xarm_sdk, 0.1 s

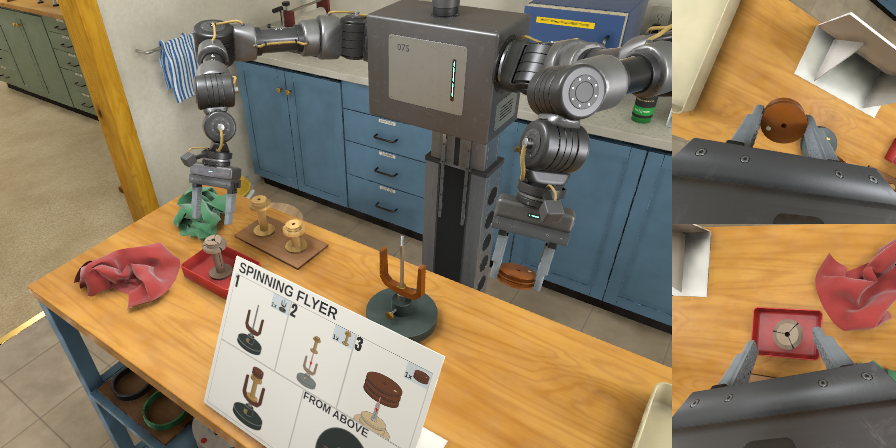R 652 -250 1029, 44 14 -89, 31 -95 0, 76. L 592 452 1154, 36 2 -93, 27 -96 8, 55. Camera 1250 666 1736, -61 -54 -58, -63 77 -6
right.set_servo_cartesian([651.9, -250.0, 1028.6, 179.8, -27.5, 18.2])
right.set_gripper_position(591)
left.set_servo_cartesian([592.0, 452.0, 1154.0, 174.9, -20.3, 17.4])
left.set_gripper_position(422)

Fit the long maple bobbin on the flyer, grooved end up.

right.set_servo_cartesian([608.1, -257.4, 1038.4, 179.8, -27.5, 17.2])
left.set_servo_cartesian([591.7, 451.6, 1154.5, 174.9, -20.3, 17.4])
left.set_gripper_position(345)
